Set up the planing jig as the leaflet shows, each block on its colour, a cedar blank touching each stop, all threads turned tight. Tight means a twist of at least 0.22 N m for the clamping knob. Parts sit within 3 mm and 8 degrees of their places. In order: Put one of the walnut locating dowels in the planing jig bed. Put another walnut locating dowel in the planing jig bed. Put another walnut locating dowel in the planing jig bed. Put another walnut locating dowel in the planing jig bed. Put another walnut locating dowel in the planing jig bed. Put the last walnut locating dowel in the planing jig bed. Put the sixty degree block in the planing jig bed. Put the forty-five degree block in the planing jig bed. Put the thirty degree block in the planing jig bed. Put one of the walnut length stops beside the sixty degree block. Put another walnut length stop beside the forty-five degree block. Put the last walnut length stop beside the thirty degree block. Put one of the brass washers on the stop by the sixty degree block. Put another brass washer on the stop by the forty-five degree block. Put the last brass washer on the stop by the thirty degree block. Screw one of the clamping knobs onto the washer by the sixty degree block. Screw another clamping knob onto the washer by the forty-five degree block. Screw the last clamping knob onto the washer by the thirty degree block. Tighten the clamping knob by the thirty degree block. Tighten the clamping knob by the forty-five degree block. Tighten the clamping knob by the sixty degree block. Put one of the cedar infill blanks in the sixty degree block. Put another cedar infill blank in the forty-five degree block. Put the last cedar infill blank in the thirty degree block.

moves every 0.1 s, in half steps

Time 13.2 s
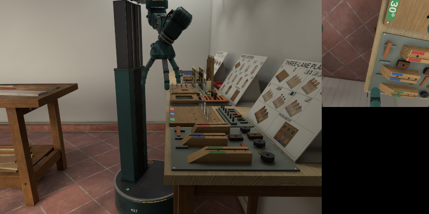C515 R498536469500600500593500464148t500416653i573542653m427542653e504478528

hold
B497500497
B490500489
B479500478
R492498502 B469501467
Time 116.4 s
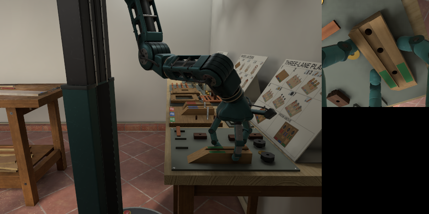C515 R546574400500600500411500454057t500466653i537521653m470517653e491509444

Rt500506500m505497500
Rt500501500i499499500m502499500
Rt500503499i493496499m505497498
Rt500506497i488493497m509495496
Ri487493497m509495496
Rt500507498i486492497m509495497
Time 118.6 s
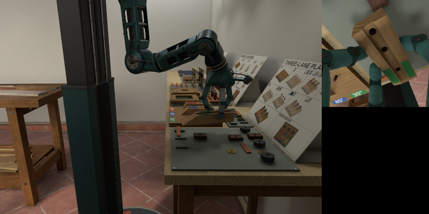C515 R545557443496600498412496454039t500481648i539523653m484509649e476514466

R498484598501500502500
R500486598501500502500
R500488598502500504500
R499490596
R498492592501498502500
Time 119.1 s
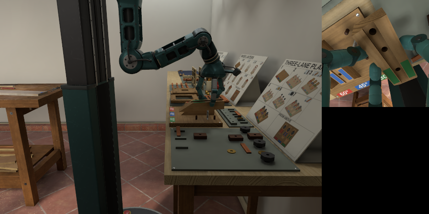C515 R544554470494600498412493453039t500481648i539523653m484509649e470514468

R498496583
R500502563501500502500
R500506541
R500504522
hold
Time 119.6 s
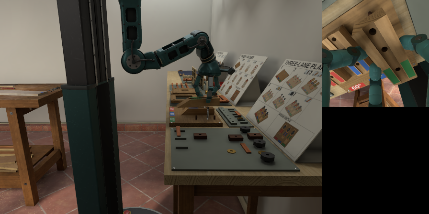C515 R544554483493600498412492453039t500481648i539523653m484509649e470514467

hold
hold
R499504503498502505500
R500508506495504509500
R502508506494504507500
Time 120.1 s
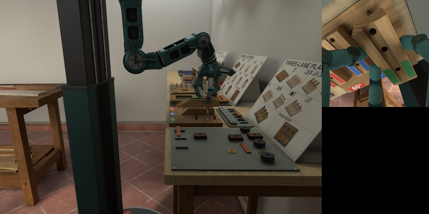C515 R544556484489599496411488455039t500481648i539523653m484509649e472514467

R502508504
R500506500
R499506498
R500506500
R500506500
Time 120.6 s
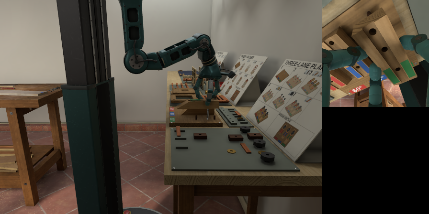C515 R544558484488599495411487456039t500481648i539523653m484509649e472514468

R500504500
R500502500
hold
hold
R500512500
R500526500
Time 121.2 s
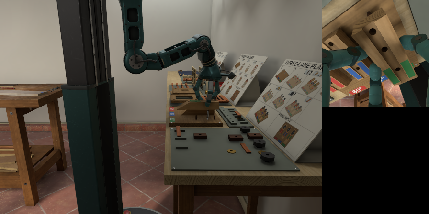C515 R544559484488599495411487456039t500481648i539523653m484509649e472514467

R500528500
R500524500
R500520500
R500514500
R500510500
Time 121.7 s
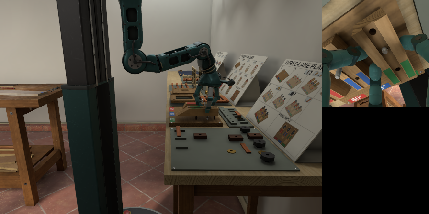C515 R544566484488599495411487456039t500481648i539523653m484509649e471514467

R500508500
R500510500
R500510500
R500510500
R500512500
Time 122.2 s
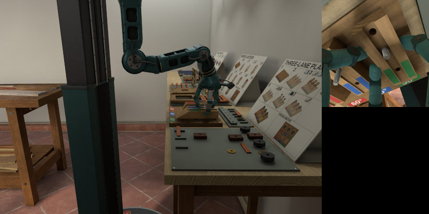C515 R544569484488599495411487456039t500481648i539523653m484509649e470514467

R500512500
R500508500
R500506500
R500504500
hold
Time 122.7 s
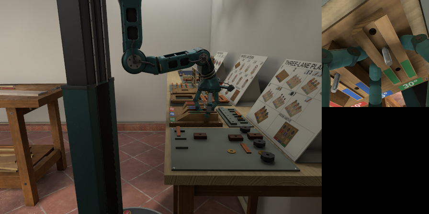C515 R544571484488599495411487456039t500481648i539523653m484509649e470514467

hold
Rt500505498i472484491m510494494
Rt500492502i483490496m497502500
Rt500477504i497498499m481511503
R500502500t500473504i502501500m476514504
Rt500476502m475514503
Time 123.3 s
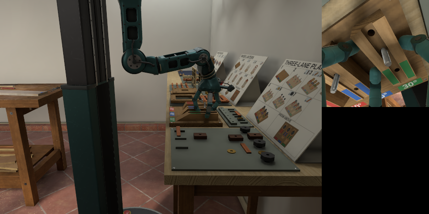C515 R544571484488599495411487456062t500462652i539523652m470517651e470514467

Rt500490501m487507501
Ri501501500m496502500
Rt500501500
hold
hold
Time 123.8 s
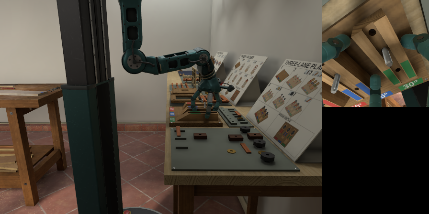C515 R544571484488599495411487456079t500452652i541524653m459524653e470514467

R499488498500498500500
R499470498502496499500
R505456481502490499500
R513452453503482497500
R518462429503478497500
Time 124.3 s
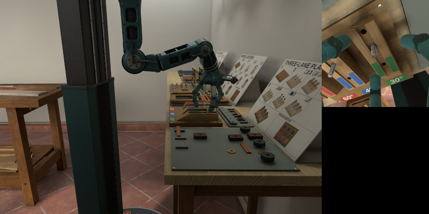C515 R546562477491599496416490446079t500452652i541524653m459524653e471514468

R521480411503476497500
R526496402502474495500
R526508402502474495500
R527512404503474497500
R525516405502474495500
